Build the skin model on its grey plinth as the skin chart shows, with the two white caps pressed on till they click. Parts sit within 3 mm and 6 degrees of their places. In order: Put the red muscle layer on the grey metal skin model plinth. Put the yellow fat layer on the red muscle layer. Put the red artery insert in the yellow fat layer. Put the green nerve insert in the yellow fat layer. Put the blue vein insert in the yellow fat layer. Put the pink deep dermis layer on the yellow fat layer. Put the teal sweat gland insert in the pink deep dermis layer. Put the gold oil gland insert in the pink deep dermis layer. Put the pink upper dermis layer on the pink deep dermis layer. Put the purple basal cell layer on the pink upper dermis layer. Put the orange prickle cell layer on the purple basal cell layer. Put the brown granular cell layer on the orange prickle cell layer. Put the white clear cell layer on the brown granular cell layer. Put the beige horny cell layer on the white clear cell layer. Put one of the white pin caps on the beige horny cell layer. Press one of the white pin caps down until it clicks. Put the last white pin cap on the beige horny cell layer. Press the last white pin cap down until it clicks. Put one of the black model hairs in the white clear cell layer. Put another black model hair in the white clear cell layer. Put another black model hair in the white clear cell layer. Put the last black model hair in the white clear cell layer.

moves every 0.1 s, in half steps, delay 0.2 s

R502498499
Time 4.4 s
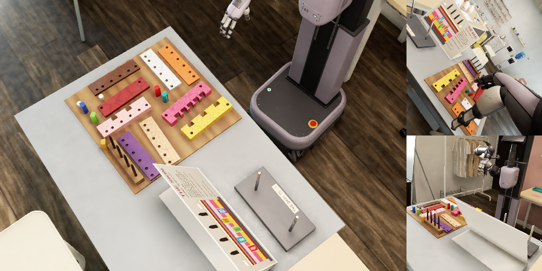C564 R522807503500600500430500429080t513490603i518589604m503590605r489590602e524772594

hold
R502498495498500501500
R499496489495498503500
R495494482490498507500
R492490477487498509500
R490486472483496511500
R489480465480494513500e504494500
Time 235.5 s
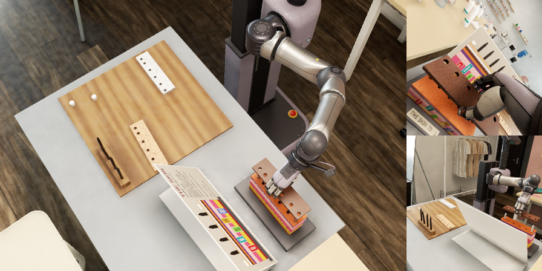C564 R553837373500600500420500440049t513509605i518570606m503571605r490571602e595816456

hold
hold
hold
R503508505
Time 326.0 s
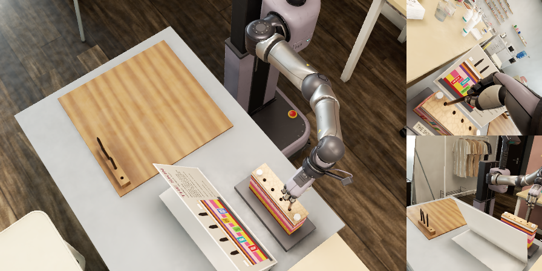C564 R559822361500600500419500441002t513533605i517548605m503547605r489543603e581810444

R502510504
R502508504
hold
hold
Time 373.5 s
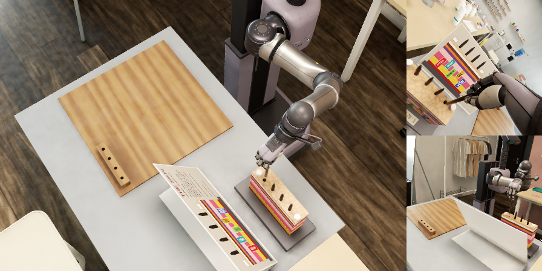C564 R542821387500600500419500441001t513533605i518549605m503545605r489541602e593820453

R504518491
R504524491
R503520496
R501514502
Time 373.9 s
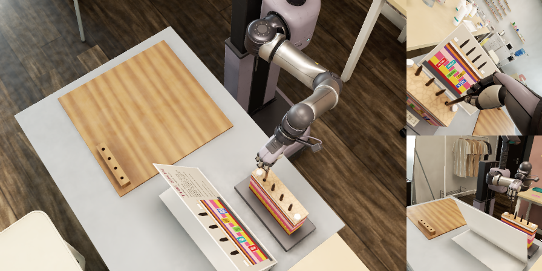C564 R542823385500600500419500441001t513534605i518549606m503545605r489541602e593821453

R500512504
hold
hold
hold
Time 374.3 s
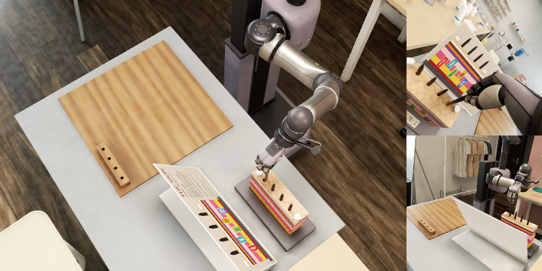C564 R542825385500600499419499441001t513534605i518549606m503545605r489541602e593822454

R501494502
R500484504e495496496
R497474506
R496470509
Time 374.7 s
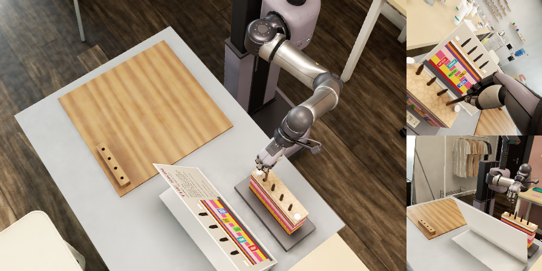C564 R542825385500600500419500441001t513534605i518549606m503545605r489541602e593822454

R497476508
hold
hold
hold
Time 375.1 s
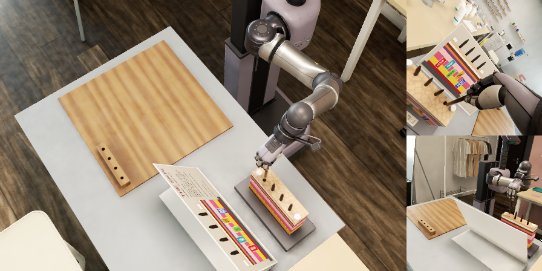C564 R541821386500600500419500441001t513534605i518549606m503545605r489541602e593820453

R505508497
R511518494
R512522493
R507520496
R503516501
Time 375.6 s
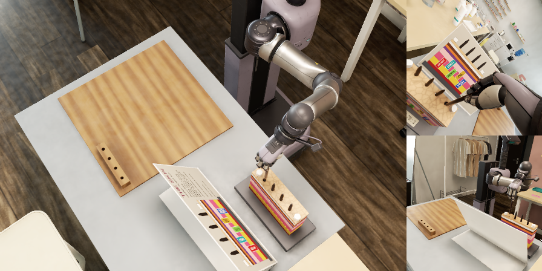C564 R542822386500600500419500441001t513534605i518549606m503545605r489541602e593821453

R501514502
hold
hold
hold
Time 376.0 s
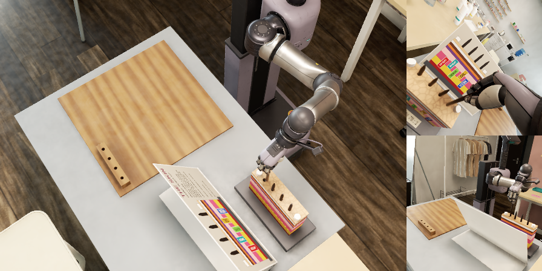C564 R543825385500600500419500441001t513534605i518549606m503545605r489541602e593822454

R499496503
R498484505t501507498i499492497e495494496
R497476508e495492496
R497470508
R497476508
